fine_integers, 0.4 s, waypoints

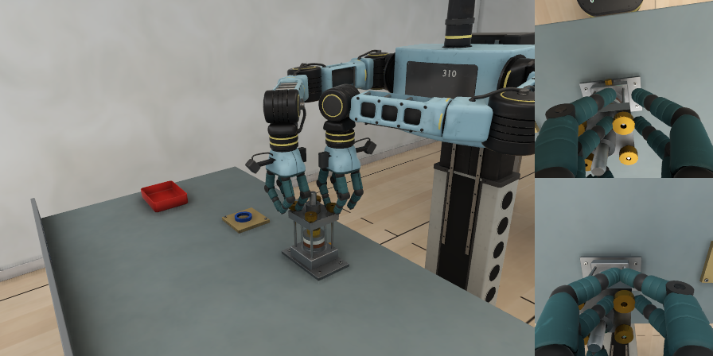R 571 -34 145, 0 0 -100, 0 -100 0, 0, tips 19 -9 127, 19 3 125, -19 18 130, -19 -17 130. L 474 30 145, 0 1 -100, 14 99 1, 15, tips 19 16 131, 19 -16 131, -19 -18 132, -19 18 132. Base. Camera 1025 622 530, -49 -79 -37, -83 55 -6
57115,-3352,14518,-31395,27,2,0,1857,-882,12696,1857,279,12499,-1857,1767,13035,-1857,-1714,13026,47427,2987,14530,2129,31301,86,1532,1857,1559,13077,1857,-1592,13078,-1857,-1839,13217,-1857,1810,13223,0,0,0

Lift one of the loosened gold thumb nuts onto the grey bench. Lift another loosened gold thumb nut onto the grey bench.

57195,-3110,15323,-31328,-2166,28,902,1857,-1215,12844,1857,787,12663,-1857,765,12657,-1857,-675,12656,47423,2763,15310,170,31397,-41,1569,1857,1627,13089,1857,-1612,13111,-1857,-869,12906,-1857,929,12903,-7,-16,1
